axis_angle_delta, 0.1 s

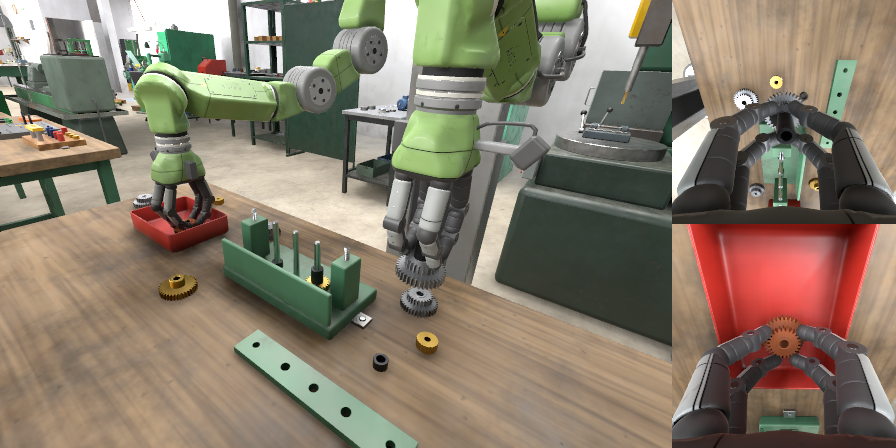R 519 -308 870, 0 0 -100, -100 -3 0, 26, tips 19 -20 146, 18 22 146, -18 14 145, -18 -11 144. L 512 196 992, 0 0 -100, 100 -1 0, 9, tips 20 11 146, 18 -14 146, -18 -5 143, -18 7 144. Base. Camera 832 311 1176, -72 -54 -44, -61 79 3

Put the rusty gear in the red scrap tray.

right position: 0.0 -0.1 1.3; gripper: 3.3; thumb: 0.0 -0.4 0.0; index: 0.0 0.2 0.0; middle: 0.0 0.8 0.2; ring: 0.0 -1.4 0.2
left position: 0.0 0.0 0.1; rotation: 0.93 -0.38 -0.01 0.1; gripper: 0.0; thumb: -0.1 -0.8 -0.4; index: 0.0 1.6 -0.7; middle: 0.0 0.7 -0.3; ring: 0.0 -0.9 -0.4
base: 0.0 0.0 0.0
